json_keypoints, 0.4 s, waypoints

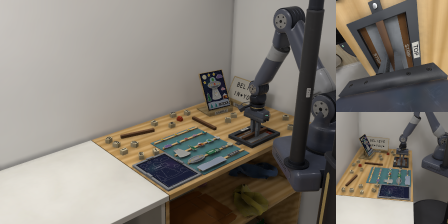R 361 191 21, 0 1 -100, 81 58 0, 15. Base. Camera -1289 672 844, 92 -4 -39, -5 -100 -1
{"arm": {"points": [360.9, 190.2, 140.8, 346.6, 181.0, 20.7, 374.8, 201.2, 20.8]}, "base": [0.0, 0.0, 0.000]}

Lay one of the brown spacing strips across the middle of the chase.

{"arm": {"points": [361.2, 190.1, 139.1, 348.8, 182.2, 19.0, 373.3, 199.7, 19.1]}}
